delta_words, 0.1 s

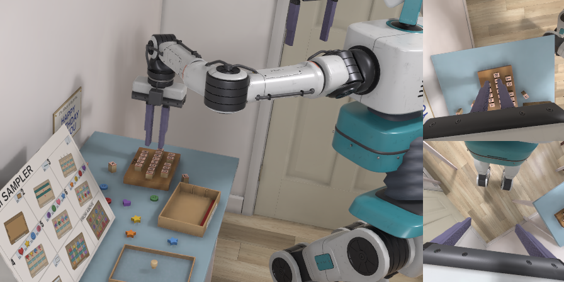R 340 522 1740, 0 100 0, -81 0 -59, 128. L -58 754 1448, -1 100 0, 98 1 -19, 23. Base. Camera 817, 5 45 89, 99 -12 0

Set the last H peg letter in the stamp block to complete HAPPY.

R right 0 L right 49 up 23 away 7 cw 7 open 40 B500500500
